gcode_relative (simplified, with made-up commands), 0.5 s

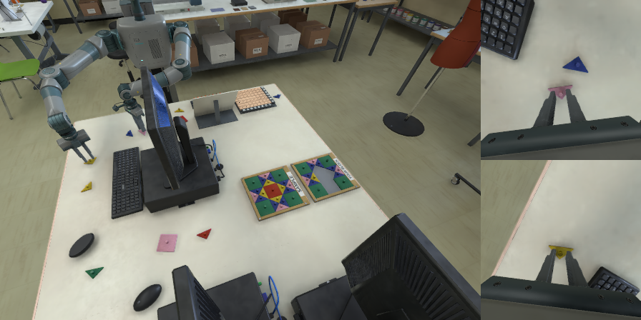R 743 -460 32, 0 0 -100, -39 92 0, 26. L 583 -166 32, 0 0 -100, -85 -52 0, 26. Base. Camera 1780 64 959, -61 22 -76, 33 94 0

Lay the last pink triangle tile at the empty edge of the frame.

T1 G91 G1 X0.1 Y0.2 Z-4.9 A-0.2 B0.0 C0.0 S25.9
T2 G91 G1 X0.2 Y-0.2 Z-4.4
